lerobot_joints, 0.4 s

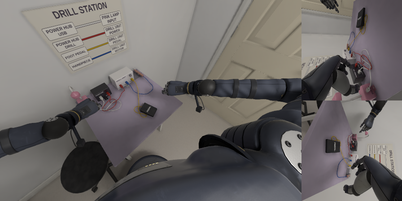R joints 100 89 -128 132 36 -15 -19, 454 -277 151, 71 -11 -70, 20 98 4, 36, tips 15 11 125, 15 82 125, 6 43 74, -10 40 66, -21 39 60. L joints 92 59 -121 129 7 -41 28, 504 173 133, 67 22 -71, -32 95 0, 36, tips 15 -12 124, 15 -82 126, 7 -44 74, -10 -40 66, -21 -39 60. Torso joints 733. Camera 118 -26 615, 54 -21 -81, -36 -93 0
{"right_j1.pos": 100.2, "right_j2.pos": 89.4, "right_j3.pos": -127.5, "right_j4.pos": 132.1, "right_j5.pos": 36.2, "right_j6.pos": -14.9, "right_j7.pos": -18.5, "right_grip.pos": 38, "right_thumb_x.pos": 15.2, "right_thumb_y.pos": 11.3, "right_thumb_z.pos": 124.7, "right_index_x.pos": 15.3, "right_index_y.pos": 82.0, "right_index_z.pos": 125.5, "right_middle_x.pos": 6.4, "right_middle_y.pos": 43.3, "right_middle_z.pos": 74.2, "right_ring_x.pos": -9.6, "right_ring_y.pos": 40.0, "right_ring_z.pos": 66.1, "right_little_x.pos": -21.3, "right_little_y.pos": 38.6, "right_little_z.pos": 60.0, "left_j1.pos": 91.8, "left_j2.pos": 59.0, "left_j3.pos": -121.2, "left_j4.pos": 129.5, "left_j5.pos": 6.9, "left_j6.pos": -41.4, "left_j7.pos": 27.9, "left_grip.pos": 38, "left_thumb_x.pos": 14.9, "left_thumb_y.pos": -11.6, "left_thumb_z.pos": 124.2, "left_index_x.pos": 15.2, "left_index_y.pos": -82.1, "left_index_z.pos": 125.5, "left_middle_x.pos": 6.6, "left_middle_y.pos": -43.9, "left_middle_z.pos": 74.1, "left_ring_x.pos": -10.2, "left_ring_y.pos": -40.0, "left_ring_z.pos": 65.7, "left_little_x.pos": -21.4, "left_little_y.pos": -39.3, "left_little_z.pos": 59.7, "t1.pos": 733.5}

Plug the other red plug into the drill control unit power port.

{"right_j1.pos": 100.3, "right_j2.pos": 89.4, "right_j3.pos": -127.5, "right_j4.pos": 132.1, "right_j5.pos": 37.0, "right_j6.pos": -15.0, "right_j7.pos": -19.1, "right_grip.pos": 37, "right_thumb_x.pos": 15.3, "right_thumb_y.pos": 11.4, "right_thumb_z.pos": 124.7, "right_index_x.pos": 15.0, "right_index_y.pos": 81.2, "right_index_z.pos": 125.9, "right_middle_x.pos": 6.6, "right_middle_y.pos": 43.3, "right_middle_z.pos": 73.7, "right_ring_x.pos": -9.6, "right_ring_y.pos": 40.2, "right_ring_z.pos": 65.4, "right_little_x.pos": -21.1, "right_little_y.pos": 38.6, "right_little_z.pos": 60.1, "left_j1.pos": 95.3, "left_j2.pos": 77.6, "left_j3.pos": -124.4, "left_j4.pos": 138.9, "left_j5.pos": 10.3, "left_j6.pos": -35.4, "left_j7.pos": 15.7, "left_grip.pos": 38, "left_thumb_x.pos": 14.9, "left_thumb_y.pos": -12.5, "left_thumb_z.pos": 124.4, "left_index_x.pos": 15.4, "left_index_y.pos": -81.5, "left_index_z.pos": 125.2, "left_middle_x.pos": 6.6, "left_middle_y.pos": -43.9, "left_middle_z.pos": 74.2, "left_ring_x.pos": -10.3, "left_ring_y.pos": -40.1, "left_ring_z.pos": 65.8, "left_little_x.pos": -20.7, "left_little_y.pos": -39.1, "left_little_z.pos": 59.0, "t1.pos": 732.6}
